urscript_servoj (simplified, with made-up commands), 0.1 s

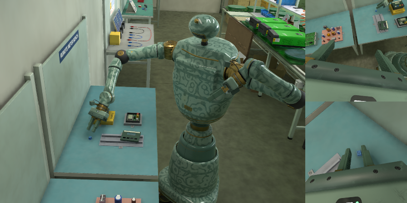R joints 86 49 -120 81 23 -19 -92, 628 -324 810, 70 17 -69, 23 -97 0, 28. L joints 20 84 22 127 -94 87 -53, 408 303 1201, 51 -53 -67, -85 -44 -30, 110. Torso joints 322. Base. Camera 1420 914 1774, -64 -61 -47, -71 70 5
right: servoj([1.4939, 0.8560, -2.0953, 1.4051, 0.4094, -0.3233, -1.6090])
right: rq_move(191)
left: servoj([0.3564, 1.4701, 0.3757, 2.2132, -1.6398, 1.5110, -0.9303])
left: rq_move(0)
set_torso([0.322])
set_base([0.000, 0.000, 0.0000])

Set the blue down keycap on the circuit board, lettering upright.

right: servoj([1.4753, 0.8363, -2.0825, 1.3683, 0.4340, -0.3193, -1.6294])
left: servoj([0.3584, 1.4720, 0.3767, 2.2119, -1.6364, 1.5117, -0.9309])
set_torso([0.321])
set_base([0.000, 0.000, -0.0002])
